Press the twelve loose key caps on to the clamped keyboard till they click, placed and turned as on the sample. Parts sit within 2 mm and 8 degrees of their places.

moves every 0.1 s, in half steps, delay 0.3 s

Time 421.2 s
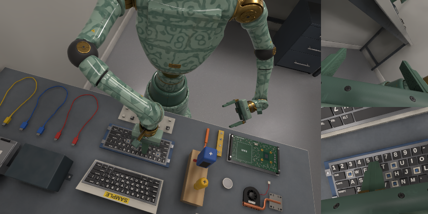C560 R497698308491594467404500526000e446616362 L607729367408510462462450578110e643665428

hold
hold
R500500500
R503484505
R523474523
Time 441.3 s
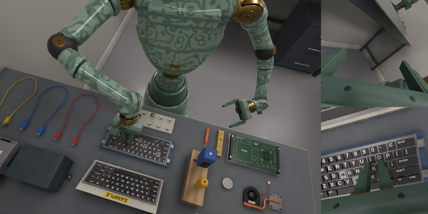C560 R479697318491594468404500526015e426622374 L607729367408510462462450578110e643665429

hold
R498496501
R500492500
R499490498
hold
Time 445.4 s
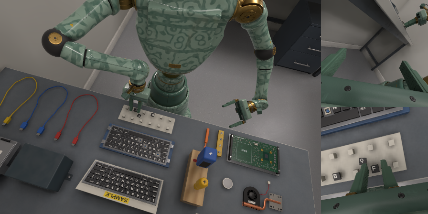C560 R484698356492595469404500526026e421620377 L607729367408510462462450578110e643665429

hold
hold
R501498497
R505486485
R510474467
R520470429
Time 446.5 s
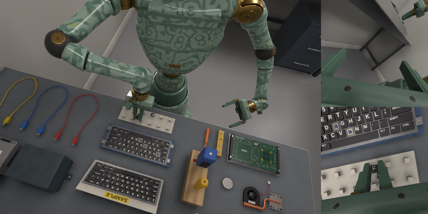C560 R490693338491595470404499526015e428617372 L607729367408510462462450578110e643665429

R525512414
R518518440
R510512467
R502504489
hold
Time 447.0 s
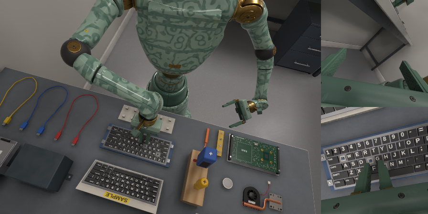C560 R497695315491595470404500526015e441620365 L607729367408510462462450578110e643665429

hold
hold
R498510501
R497518499
R497514499
R500504500500500500510
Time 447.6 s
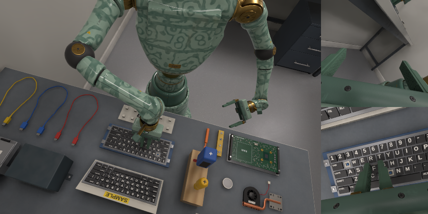C560 R498695313492595469404500526015e442621365 L607729367408510462462450578110e643665429

R500502500500500500506
hold
hold
hold
R498496501
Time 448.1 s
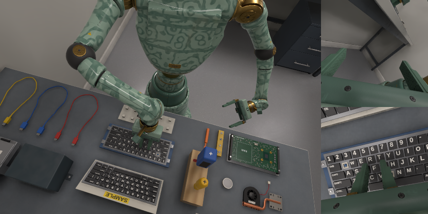C560 R497698313492595469404500526022e442622365 L607729367408510462462450578110e643665429

R498492501
R499492498
R499494496
hold
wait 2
R499498503500500500479
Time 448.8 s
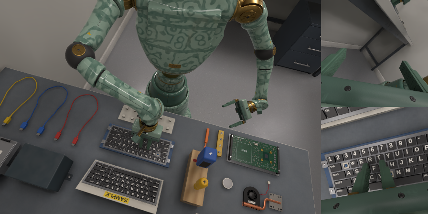C560 R497697313492595469404500526021e442621365 L607729367408510462462450578110e643665429

hold
hold
R500500500
R500504500
R500512500
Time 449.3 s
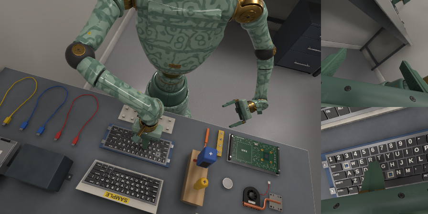C560 R497696313492595470403500526000e442621365 L607729367408510462462450578110e643665429

R500516500e504504499
R500516500
R500518500
hold
hold
R498502501
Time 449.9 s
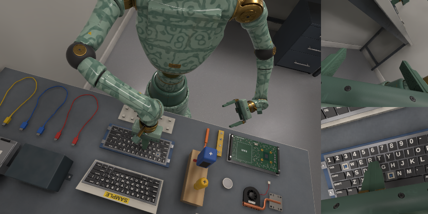C560 R497698313492595469404500526000e443621365 L607729367408510462462450578110e643665428

R500486507
R508474533
R514472565499500498526
R518482593500498500500
R521490606
R524498613
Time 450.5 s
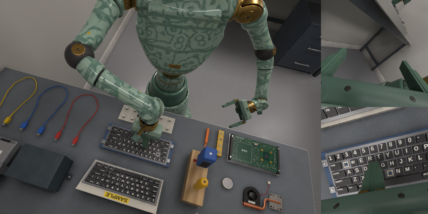C560 R498695317492595469403500526003e440619365 L607729366408510462462450578110e643665429

R523504612500498500500e502498499
R521512594e516492492
R515514567e519492490
R507510536e513498494
R502504513
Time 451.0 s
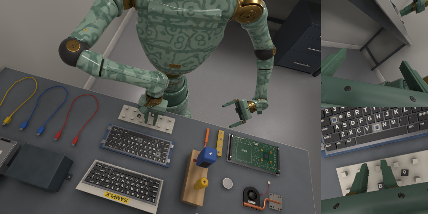C560 R503693342492595469403500525026e438618366 L607729367408510462462450578110e643665429

hold
hold
R500510500
R500520500
R500516500
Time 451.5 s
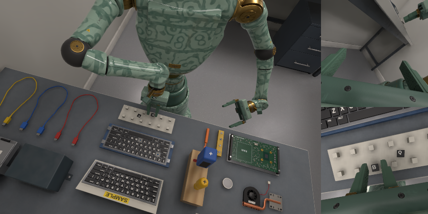C560 R504695351492595469403500524026e440617365 L607729367408510462462450578110e643665429

R500506500
hold
hold
R500500500500500500474
hold
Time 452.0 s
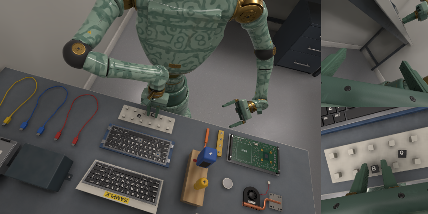C560 R504698351492595469403500524026e441619365 L607729367408510462462450578110e643665429

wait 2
R499496498
R494482487
R486470468
R474470438500502500500
R461480411
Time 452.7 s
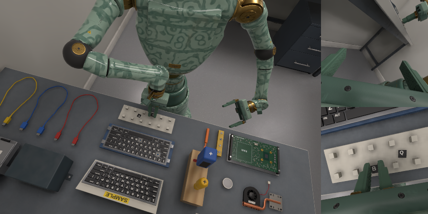C560 R504697350492595469403500524015e440618365 L607729367408510462462450578110e643665429

R455490398
R455498398498502501500
R463510419
R475518440
R486516468
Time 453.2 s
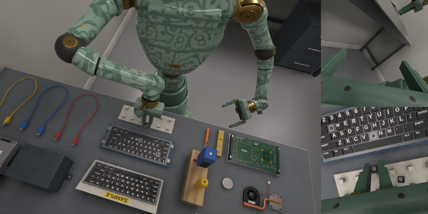C560 R496693330492595470403500525015e435615367 L607729367408510462462450578110e643665429

hold
hold
hold
hold
hold
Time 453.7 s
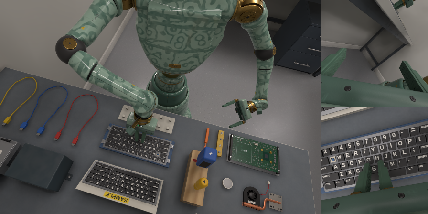C560 R492696320491595469403500526015e436617367 L607729367408510462462450578110e643665429

R500508500
R499514498
R499512498
R500506500499500498510
R501502502500500500506
hold
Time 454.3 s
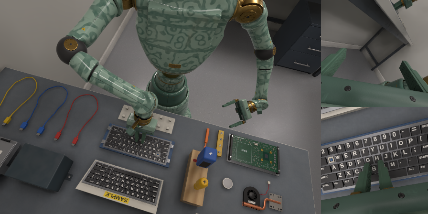C560 R492698319491595469404500526015e436618367 L607729367408510462462450578110e643665429

R501496502
R501492502
R500492500
R499494498
hold
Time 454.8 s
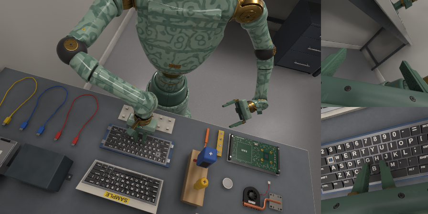C560 R492697320491595469403499526021e436618367 L607729367408510462462450578110e643665429

R499498498499500498479
hold
R499500503500500500500
hold
R500504500
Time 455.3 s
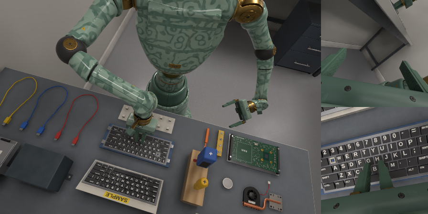C560 R492696319492595469403500526000e436617367 L607729367408510462462450578110e643665429

R500510500
R500516500
R501518502e506504498
R499520503
hold
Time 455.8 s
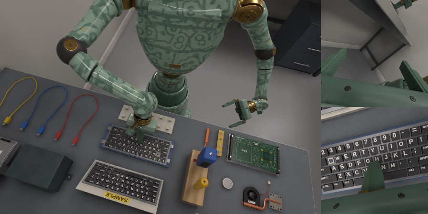C560 R492698319491595469404500526000e436618367 L607729367408510462462450578110e643665428

hold
hold
R501500502
R499484506
R499474527502502499500
R496472555500504500528
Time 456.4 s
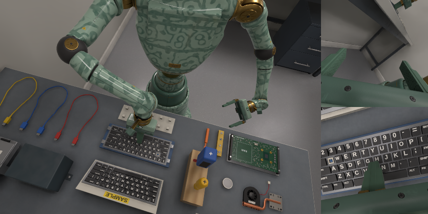C560 R492698319491594468404500526000e436617367 L607729367408510462462450578110e643665428

R494484578500506500500
R492492586498506501500
R493498591498506501500
R494502593500508500500
R494510578500508500500
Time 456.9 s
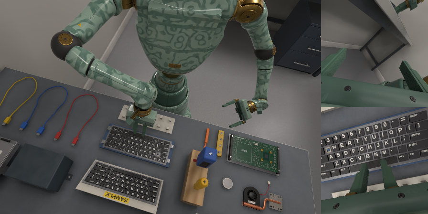C560 R491693329491595469404500528028e432614369 L607729367408510462462450578110e643665428

R495514554
R498512530
hold
hold
hold
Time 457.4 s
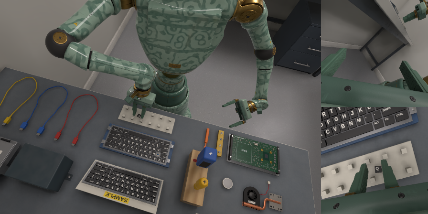C560 R489695350489594468406500534028e427616372 L607729367408510462462450578110e643665428

R500508500
R500518500
R500524500e505510497
R500524500
R498516501
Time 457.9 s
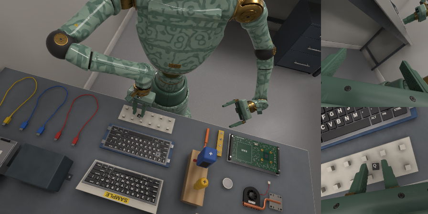C560 R489697351489594469406500534028e428617372 L607729367408510462462450578110e643665428

R498508501500500500472
hold
hold
hold
R500498500
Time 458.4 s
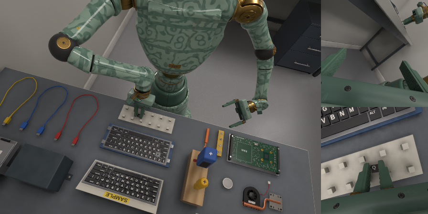C560 R489700351489594469406500534015e428619372 L607729367408510462462450578110e643665429

R500488500
R502476499
R509468485
R517468465500498500500
R533474430500496500500
R546482403500496500500
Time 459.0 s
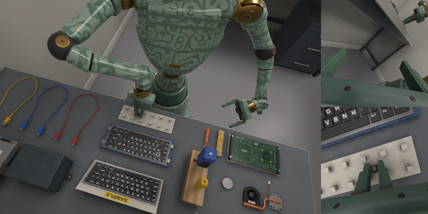C560 R489696349489594468406500534015e428617371 L607729367408510462462450578110e643665429

R552488387500496500500
R556494384497494499500
R556500384497494499500
R552504389497494499500
R543512409499494498500
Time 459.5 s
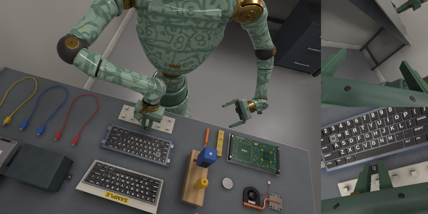C560 R501692325489594469405499530015e442615364 L607729367408510462462450578110e643665429

R531516434
R516512466497498499500
R504506488
hold
R498500501
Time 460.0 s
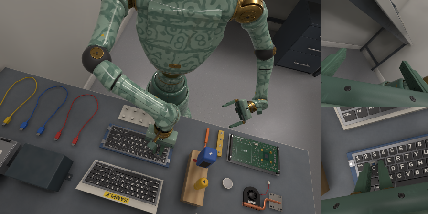C560 R511695305491594468404500527015e458620360 L607729367408510462462450578110e643665429

hold
R499508498
R497516495
R498514497
R497506499500500500510
R498502501500500500506
